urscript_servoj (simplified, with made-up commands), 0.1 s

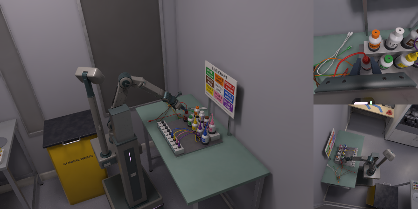R joints 117 15 11 116 -139 -8 130, -79 -562 136, -7 -70 -71, -99 10 -1, 28. Torso joints 427. Base. Camera -1606 340 1295, 78 -33 -53, -44 -89 -9
servoj([2.0364, 0.2635, 0.1958, 2.0181, -2.4180, -0.1357, 2.2644])
rq_move(189)
set_torso([0.427])
set_base([0.000, 0.000, 0.0000])

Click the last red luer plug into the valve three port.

servoj([2.0321, 0.1721, 0.1723, 2.0726, -2.4022, -0.1672, 2.2636])
set_base([0.000, 0.000, 0.0004])
